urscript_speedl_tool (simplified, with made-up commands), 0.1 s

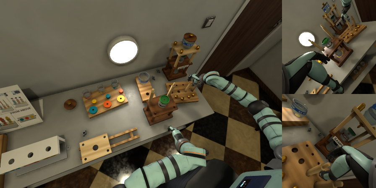R 447 811 578, 0 100 0, -36 0 93, 38, tips 13 14 104, 20 65 105, 6 65 105. L 219 692 137, 0 100 0, 27 0 -96, 77, tips 13 6 105, 20 -84 105, 5 -85 105. Base. Camera 965, 6 87 49, 100 -7 0

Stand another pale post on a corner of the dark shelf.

right: speedl(in_tool([0.007, -0.001, 0.090, 0.00, 0.00, 0.00]), a=5)
right: rq_move(159)
right: set_thumb([0.000, 0.015, 0.000])
right: set_index([0.000, -0.012, 0.000])
right: set_middle([0.000, -0.013, 0.000])
left: speedl(in_tool([0.000, 0.000, 0.000, 0.00, 0.00, 0.00]), a=5)
left: rq_move(11)
left: set_thumb([0.000, 0.000, 0.000])
left: set_index([0.000, 0.000, 0.000])
left: set_middle([0.000, 0.000, 0.000])
set_base([0.000, 0.000, 0.00])
